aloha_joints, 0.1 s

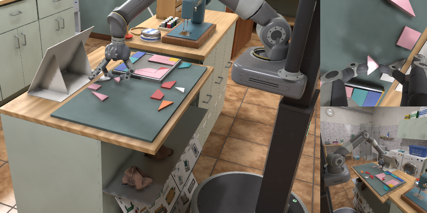R joints -24 51 -11 83 -1 53 -30, 683 183 35, 4 2 -100, 92 40 4, 24, tips 0 -26 158, 30 113 167, 0 22 160, -30 113 167. Torso joints 780. Base. Camera -215 1496 756, 40 -78 -48, -88 -48 5
[-0.413, 0.891, -0.198, 1.443, -0.016, 0.919, -0.518, 0.16, 0.000, -0.026, 0.158, 0.030, 0.113, 0.167, 0.000, 0.022, 0.160, -0.030, 0.113, 0.167, 0.780, 0.000, 0.000, 0.000]

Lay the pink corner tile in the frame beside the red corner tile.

[-0.365, 0.831, -0.159, 1.487, -0.063, 0.930, -0.671, 0.14, 0.000, -0.024, 0.157, 0.030, 0.118, 0.162, 0.000, 0.020, 0.159, -0.030, 0.118, 0.162, 0.780, 0.000, 0.000, 0.000]
